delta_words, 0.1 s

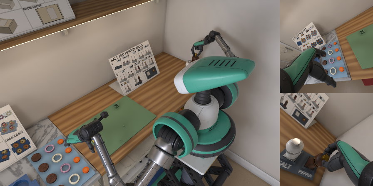R 461 851 1471, 1 100 -1, -78 1 62, 15, tips 15 33 123, 24 63 124, 5 64 124, -10 40 63, -21 39 57. L -263 798 556, 0 100 0, 88 0 -47, 96, tips 15 12 123, 21 -106 124, 4 -106 125, -13 -107 122, -28 -104 102. Base. Camera 1037, 0 65 76, 100 0 0

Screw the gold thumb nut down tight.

R right 1 up 2 near 1 cw 23 close 15t502519493i498490497m500490496r500500498l501501498 L near 1 B500500500
